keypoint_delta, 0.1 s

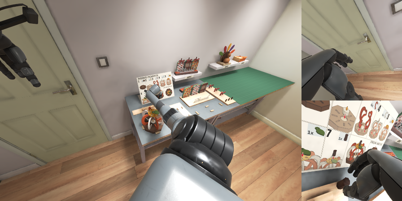R 61 649 770, 1 100 0, 38 0 92, 32, tips 17 23 123, 26 71 125, 6 71 125, -13 40 67. L -390 154 294, 0 100 0, 81 0 -59, 96, tips 17 13 122, 29 -106 123, 6 -107 125, -18 -107 121. Camera 726, 0 65 76, 100 0 0

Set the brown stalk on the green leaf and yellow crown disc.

R500505500t500500500i500500500r500500500 L500500500
